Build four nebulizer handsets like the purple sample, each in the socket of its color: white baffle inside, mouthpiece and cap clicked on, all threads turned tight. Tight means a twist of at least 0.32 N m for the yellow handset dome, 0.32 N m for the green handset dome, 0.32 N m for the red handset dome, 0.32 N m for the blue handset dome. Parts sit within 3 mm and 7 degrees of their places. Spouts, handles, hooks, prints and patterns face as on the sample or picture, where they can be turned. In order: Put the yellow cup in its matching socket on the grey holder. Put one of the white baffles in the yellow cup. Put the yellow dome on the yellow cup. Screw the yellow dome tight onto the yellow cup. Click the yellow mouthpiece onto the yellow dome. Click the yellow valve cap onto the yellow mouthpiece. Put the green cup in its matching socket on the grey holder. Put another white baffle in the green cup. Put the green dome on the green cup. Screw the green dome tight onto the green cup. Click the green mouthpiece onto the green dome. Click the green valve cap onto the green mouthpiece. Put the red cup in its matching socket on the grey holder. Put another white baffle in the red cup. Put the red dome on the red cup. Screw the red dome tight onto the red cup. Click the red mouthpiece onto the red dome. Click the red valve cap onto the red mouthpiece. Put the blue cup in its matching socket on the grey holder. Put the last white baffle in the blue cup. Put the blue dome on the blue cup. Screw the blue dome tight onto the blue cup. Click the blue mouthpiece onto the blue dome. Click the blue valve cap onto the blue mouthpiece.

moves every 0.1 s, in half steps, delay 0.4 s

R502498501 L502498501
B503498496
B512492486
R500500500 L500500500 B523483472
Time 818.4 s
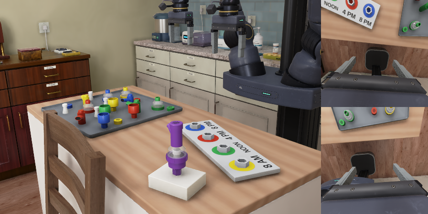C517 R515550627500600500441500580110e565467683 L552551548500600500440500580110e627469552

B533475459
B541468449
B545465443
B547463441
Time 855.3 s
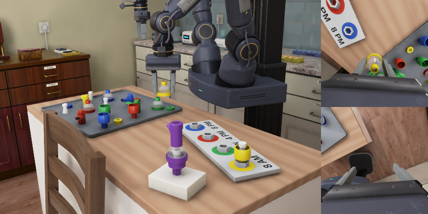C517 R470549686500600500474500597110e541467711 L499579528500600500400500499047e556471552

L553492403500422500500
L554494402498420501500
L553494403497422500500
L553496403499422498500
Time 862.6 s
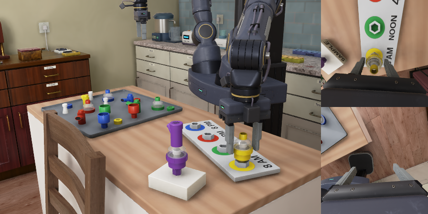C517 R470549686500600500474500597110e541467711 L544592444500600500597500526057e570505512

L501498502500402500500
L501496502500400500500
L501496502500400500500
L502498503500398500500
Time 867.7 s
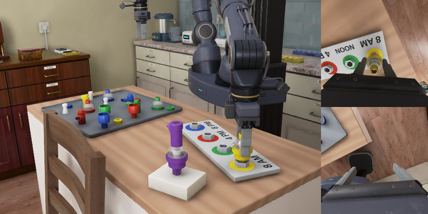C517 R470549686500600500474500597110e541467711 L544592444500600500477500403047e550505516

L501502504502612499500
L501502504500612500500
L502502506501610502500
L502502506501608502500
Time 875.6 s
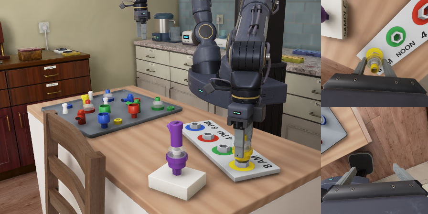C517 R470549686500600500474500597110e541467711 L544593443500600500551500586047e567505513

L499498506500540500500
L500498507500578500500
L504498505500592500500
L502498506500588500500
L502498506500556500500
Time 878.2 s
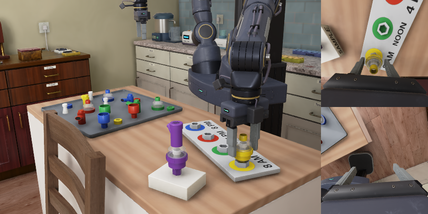C517 R470549686500600500474500597110e541467711 L544593444500600500586500550058e569505512

L472408533500492500500
L455424556500484500500
L441446571500476500500
L434462579500470500500
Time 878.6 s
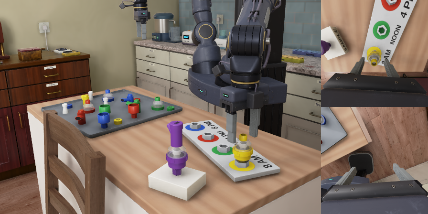C517 R470549686500600500474500597110e541467711 L543579445500600500586500551058e569499516

L431476581503462500500
L429484583501454502500
L428490584500448500500
L429494582500448500500
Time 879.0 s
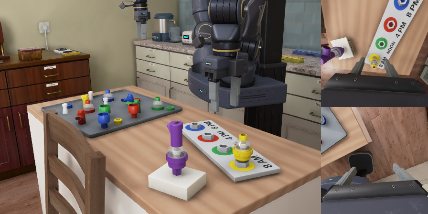C517 R470549686500600500474500597110e541467711 L530566459500600499576500565058e566488526

L429498582501446502500
L432500583503446500500
L429502582500446500500
L426502585500444500500e477494512
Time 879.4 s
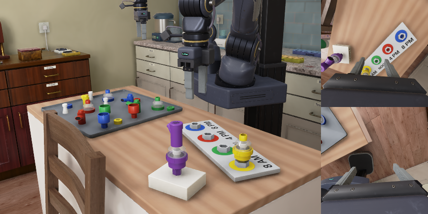C517 R470549686500600500474500597110e541467711 L514564477500600499547500588058e563481534

L428504584501444502500
L431506581501446502500
L429508582500446500500
L429508582500444500500
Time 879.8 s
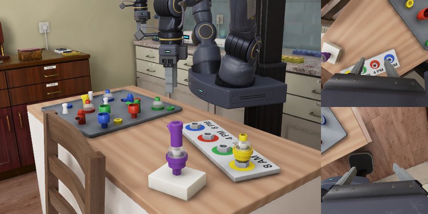C517 R470549686500600500474500597110e541467711 L496565497500600500503500600058e558479538

L431510581501444502500
L431510581501446502500
L430510580500446500500
L428512584500446500500
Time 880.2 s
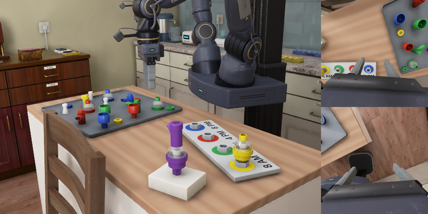C517 R470549686500600500474500597110e541467711 L482567513500600499467501594058e549479541

L430512580501446502500
L429512582501444502500
L432514580500446500500
L429516582500446500500
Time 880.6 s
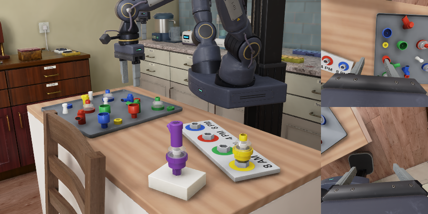C517 R470549686500600500474500597110e541467711 L466570531500600499432501573058e537481546

L431516579501446502500
L429518582501446502500
L431518581501446502500
L431520579500448500500
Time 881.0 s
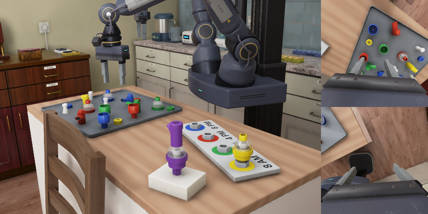C517 R470549686500600500474500597110e541467711 L450573549501600500408501539058e523486555

L431524579500456500500
L434528576500462503500
L441532569500468503500
L452536556500476500500
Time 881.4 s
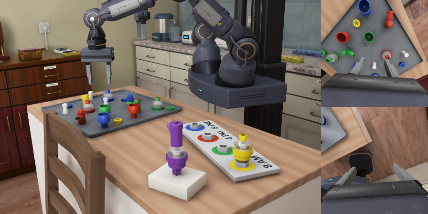C517 R470549686500600500474500597110e541467711 L434577567501600500400501499058e508495568

L467536537500486500500
L484530519501492502500
L495514506
hold
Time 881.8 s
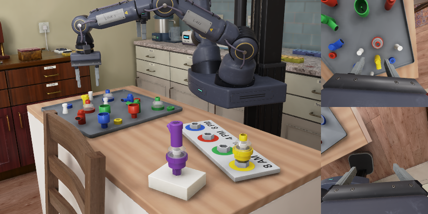C517 R470549687500600500474500597110e541467711 L421585582501600500403501475058e497510579

hold
hold
hold
L505500496
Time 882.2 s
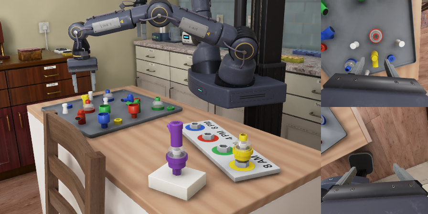C517 R470549687500600500474500597110e541467711 L418589585500600500404500472058e495515581

hold
hold
L503498498
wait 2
L501506502500480500481
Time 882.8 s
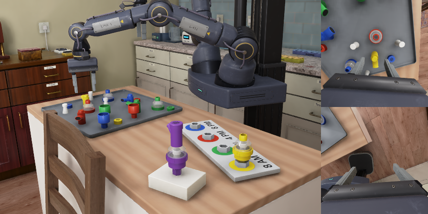C517 R470549687500600500474500597110e541467711 L418589584500600500404500472058e495514581

L501516502500464500500
L501530502500474500500
L503540500500490500500
L503538498
L502530499
L502516499
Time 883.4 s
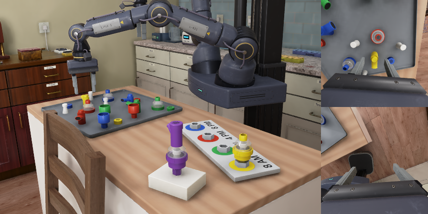C517 R470549687500600500474500597110e541467711 L418592584500600500410500457058e494516581

hold
hold
hold
L503498500500500500478
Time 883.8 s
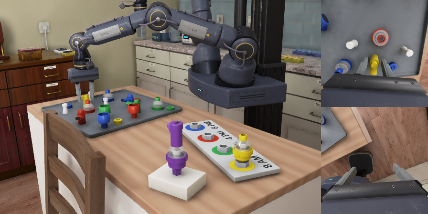C517 R470549687500600500474500597110e541467711 L418600584501600500411501455039e493519581

hold
hold
hold
hold
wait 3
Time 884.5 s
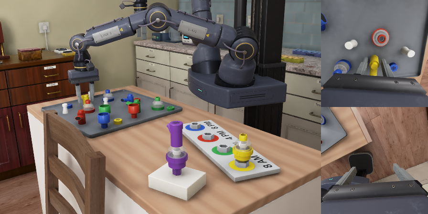C517 R470549687500600500474500597110e541467711 L418600584500600500411500455035e493519581

L503478500
L503454498500500500490
L506426495
L513410488500502500500
L529406469500506500500
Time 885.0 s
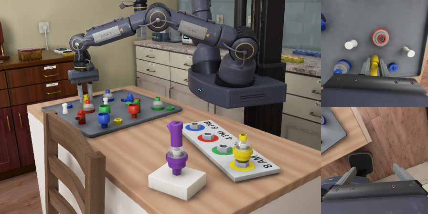C517 R470549687500600500474500597110e541467711 L418599584501600500411501455025e494518581

L547422450500510500500e543428458
L563438433500514500500
L570452423500518500500
L570464420500522500500
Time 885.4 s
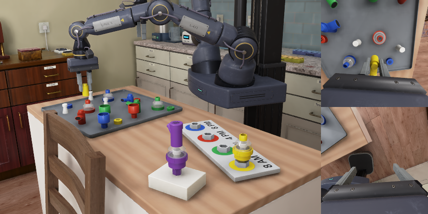C517 R470549687500600500474500597110e541467711 L420583582500600500410500456024e498508579

L573472421500528500500
L573478421499530498500
L572482419499530498500
L575486417500532500500
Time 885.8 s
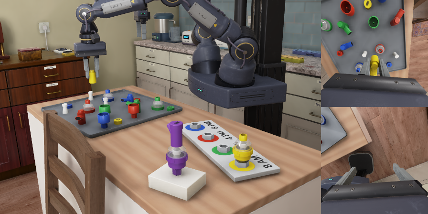C517 R470549686500600500474500597110e541467711 L433570568500600500405500467024e511491568

L575488420500532500500
L576488418499532498500
L575490417500532500500
L574492418500532500500
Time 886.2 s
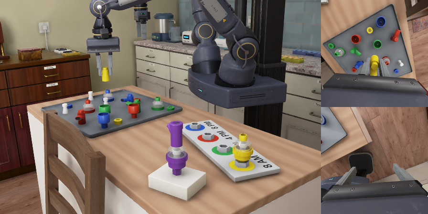C517 R470549686500600500474500597110e541467711 L449566550500600500401500490024e525483558

L574492418499532498500
L575494420499532498500
L576496418500532500500
L575496420500532500500
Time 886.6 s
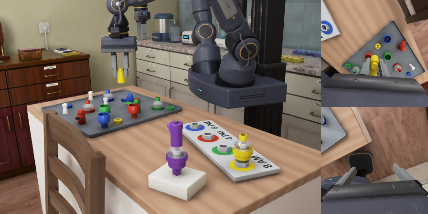C517 R470549686500600500474500597110e541467711 L465564532499600500401499514024e538478550

L574496418500532500500
L574498418499532498500
L574498418499532498500
L573498421500532500500
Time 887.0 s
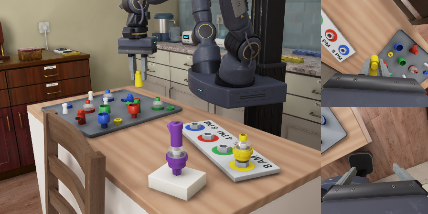C517 R470549686500600500474500597110e541467711 L481563514500600500407500538024e549477545

L576500418500532500500
L575502420498532501500
L575502420498534501500
L573502421500532500500
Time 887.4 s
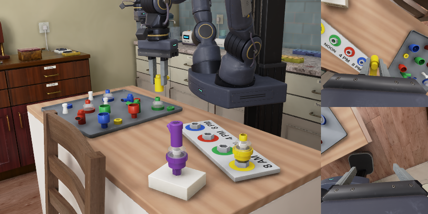C517 R470549686500600500474500597110e541467711 L497563495500600500419500559024e555477541

L575504420499532498500
L575508420499532498500
L573508421498530501500
L573512421498526501500
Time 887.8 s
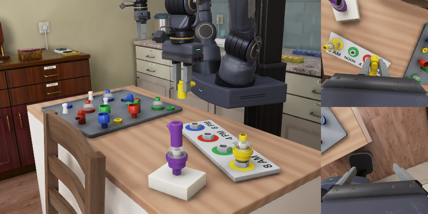C517 R470549686500600500474500597110e541467711 L513563477499600501436499577024e559480535

L573516421499524498500
L563522431499518498500
L553526443498514501500
L535528464498510501500
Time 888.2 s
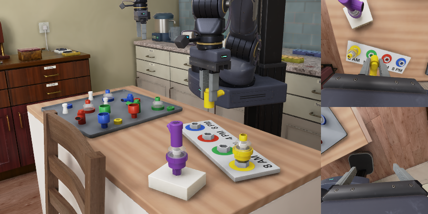C517 R470549686500600500474500597110e541467711 L529565459499600501456499590024e561488526

L521526482
L508514494499502498500
hold
hold
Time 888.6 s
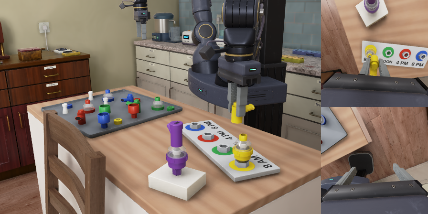C517 R470549686500600500474500597110e541467711 L542571444500600500468499595024e563497518

hold
hold
hold
L500496507
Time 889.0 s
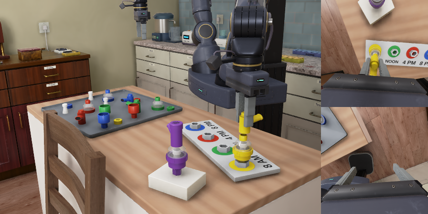C517 R470549686500600500474500597110e541467711 L544574443500600500469500595024e563499517

hold
hold
hold
L501506502500496500500
L498512501500492500500
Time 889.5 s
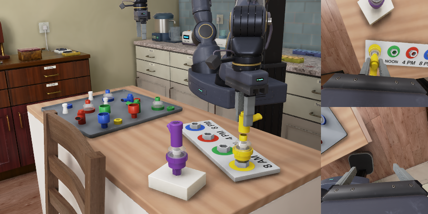C517 R470549686500600500474500597110e541467711 L543574443500600500469500595024e563498517

L498518501
L501520502
L502520503
L502520503
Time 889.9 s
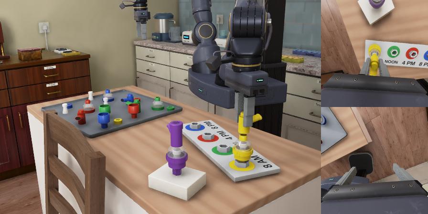C517 R470549686500600500474500597110e541467711 L543576443500600500466500594024e563499517

L502522503
L501522502
hold
hold
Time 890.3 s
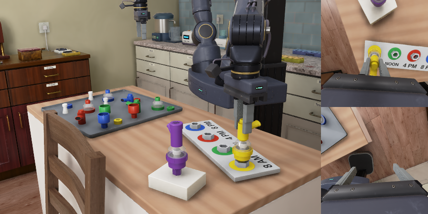C517 R470549686500600500474500597110e541467711 L543579443500600500466500594024e562500516

L501520502501500502500
hold
L501522502
L501528502
L501534502
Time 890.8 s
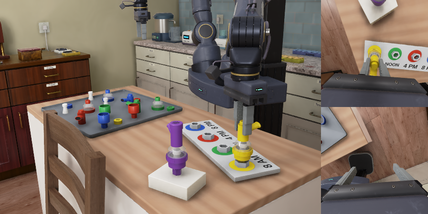C517 R470549687500600500474500597110e541467711 L543580443501600500466500594024e562500516

L501540502
L501544502
L501532502
L501520502
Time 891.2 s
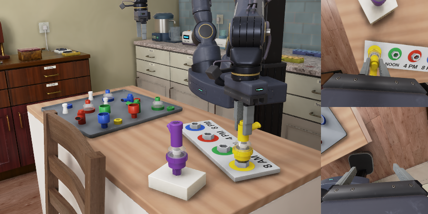C517 R470549687500600500474500597110e541467711 L543580443500600499466501594024e562500516

L501512502
L501506502
hold
hold
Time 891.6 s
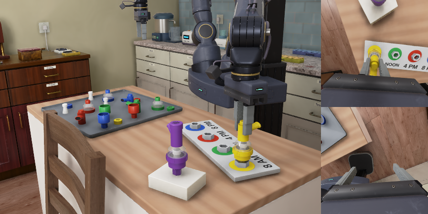C517 R470550687500600500474500597110e541467711 L543580443500600500466500594024e562500516

L500504503500500500512
hold
hold
hold
hold
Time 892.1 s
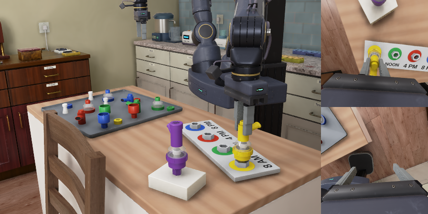C517 R470549686500600500474500597110e541467711 L543580443500600500466500594024e562500516

hold
L502480503500500500506
L501460504
L493438510
L481430522
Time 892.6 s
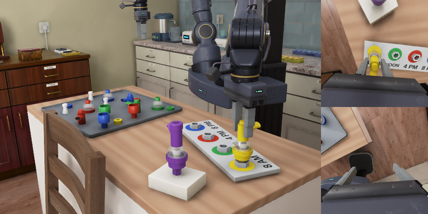C517 R470549686500600500474500597110e541467711 L543581443500600500466500594036e562500516

L461440544e501460532
L443460565
L432476576
L428490578
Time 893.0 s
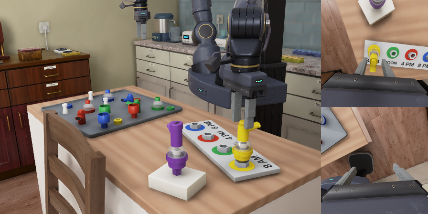C517 R470549686500600500474500597110e541467711 L542571445500600500466500594042e562496519

L430498577
L429504575
L428506578
L430508577
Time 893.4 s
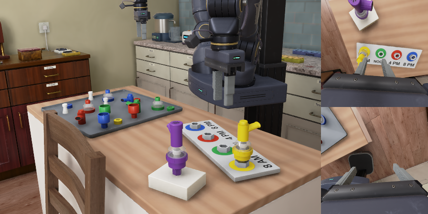C517 R470549686500600500474500597110e541467711 L528563458500600500466500594042e561486528

L429510575
L430514574
L430514574
L430516577
